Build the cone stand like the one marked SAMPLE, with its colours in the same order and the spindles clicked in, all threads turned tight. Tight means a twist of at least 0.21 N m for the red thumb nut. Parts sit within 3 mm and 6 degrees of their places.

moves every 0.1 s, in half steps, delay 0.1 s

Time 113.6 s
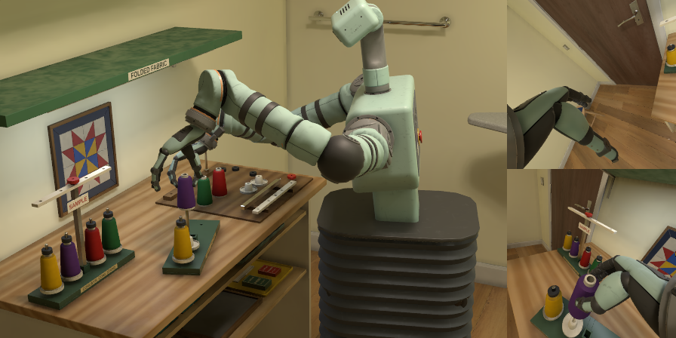C521 R448689722499588452400499501033t514516604i518561605m504562605e512678800 L459645613500600500582500557081t513510603i518411604m503410605e541628596

R503526503
R503552503
R502572501
R502584501
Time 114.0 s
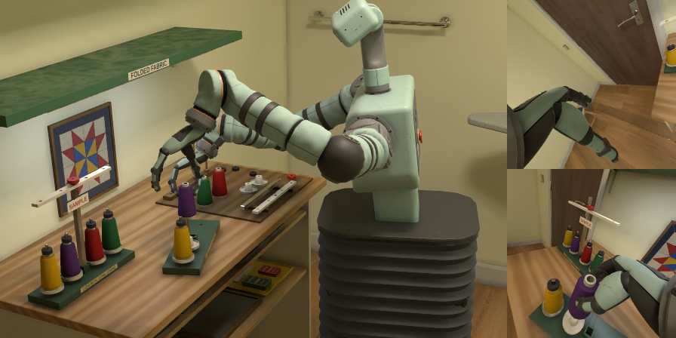C521 R448697722499588452400499501033t514516604i518561605m504562605e513682801 L459645613500600500582500557081t513510603i518411604m503410605e541628596

R503580503t500514497
R503564503
R503544503
R504526501t500510498i500494498m500497499
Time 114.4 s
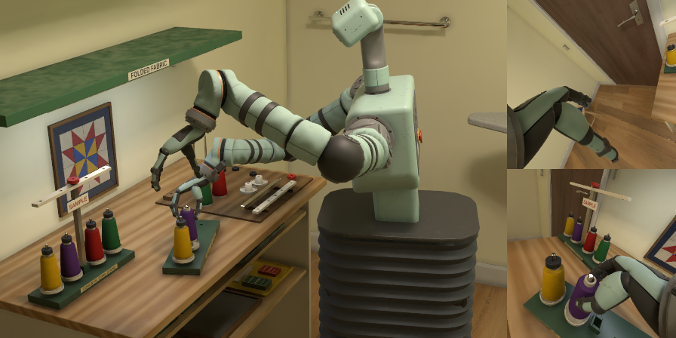C521 R448714722499588452400499501032t513517604i518561605m504562605e518690800 L459645613500600500582500557081t513510603i518411604m503410605e541628596

R504512501t500503500i500498500m500499500
R502502501t500499500i500501500m500501500
Rt500499500i500501500m500501500
Rt500498500i500502500m500502500
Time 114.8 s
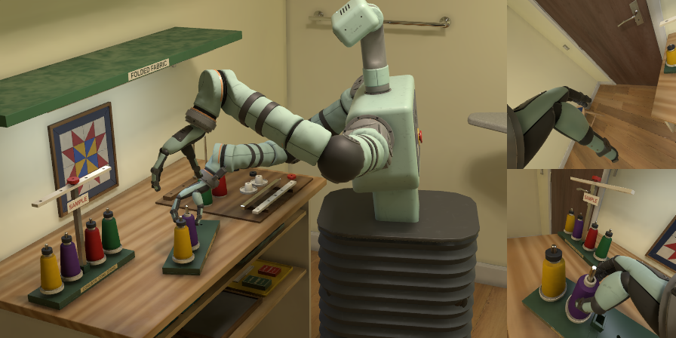C521 R448717722499588452400499501035t513515605i518563605m504563605e520692800 L459645613500600500582500557081t513510603i518411604m503410605e541628596

Rt500498500i500502500m500503500
Rt500495500i500506500m500505500
hold
R502482510t500502500i500498500m500498500
R503454525m500496500
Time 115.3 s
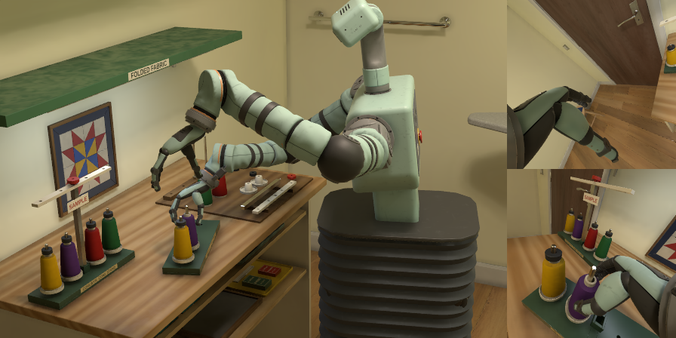C521 R448717722499588452400499501044t513511605i518568605m504568605e520692799 L459645613500600500582500557081t513510603i518411604m503410605e541628596

R506434543500502500500
R510432562501506498500
R516450579504514495500
R523486593506526492500
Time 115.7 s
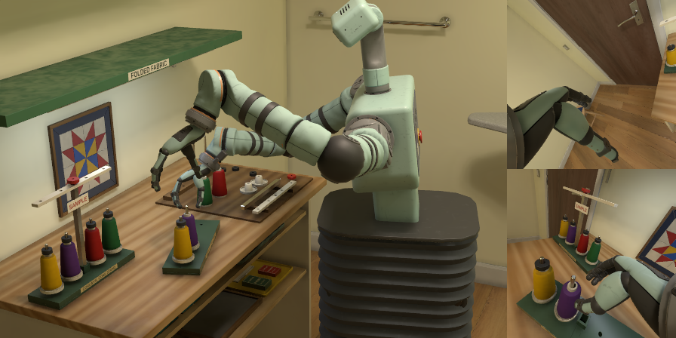C521 R449705730498588452400499503037t513514605i518564605m504564605e519688807 L459645613500600500582500557081t513510603i518411604m503410605e541628596

R528516599508532491500
R531528602508534491500
R533530603508536491500
R533530603510536490500
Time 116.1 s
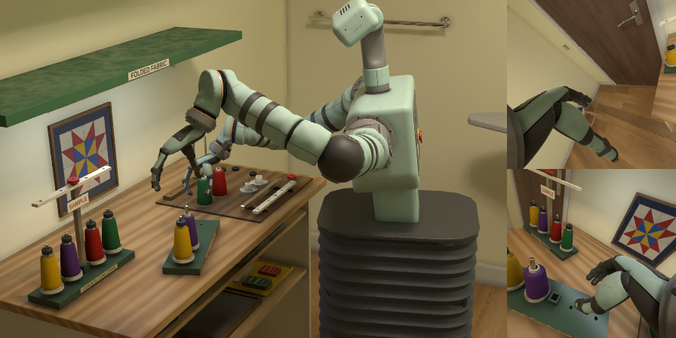C521 R454706751493590457403505525037t513514605i518564605m504564605e526689819 L459645613500600500582500557081t513510603i518411604m503410605e541628596

R531528605510534490500
R531526605509534489500e542496547
R531522605509536489500e541492545
R531518605508536491500
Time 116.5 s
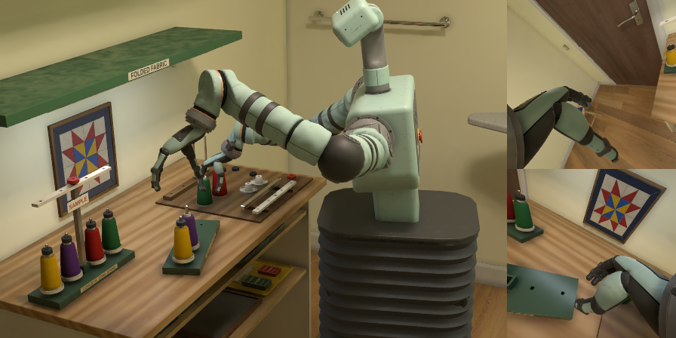C521 R460713774490593465413509549037t513514605i518564605m504564605e536690829 L459645613500600500582500557081t513510603i518411604m503410605e541628596

R532514608508536491500
R532510608510534490500
R532508608510534490500
R532506608509536489500
